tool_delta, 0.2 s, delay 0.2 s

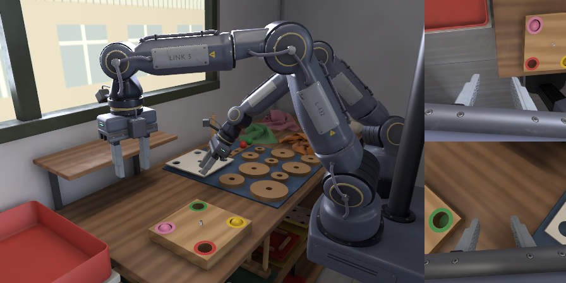R -34 477 1057, -57 82 -7, -12 0 99, 49. L -172 282 632, 1 100 0, 73 -1 68, 50. Base. Camera 591, 0 34 94, 100 0 0

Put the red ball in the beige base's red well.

R461599467488499517500 L500500500500500500500 B500500500
